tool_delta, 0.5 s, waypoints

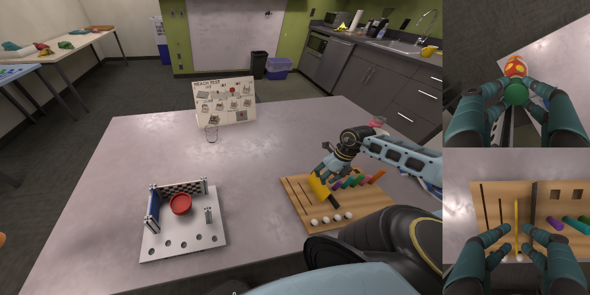R 427 546 373, 0 100 0, 98 0 18, 15, tips 19 -16 131, 19 16 131, -19 16 131, -19 -16 131. L -613 279 110, 0 100 0, 28 0 96, 16, tips 19 16 130, 19 -16 130, -19 -13 130, -19 12 130. Base. Camera 1425, 0 70 71, 100 0 0

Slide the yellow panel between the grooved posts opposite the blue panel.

R500500518500500500501t500500500i500500500m500500500r500500500 L500500498500500500485t499475487i506536475m507528483r507471483 B500500500
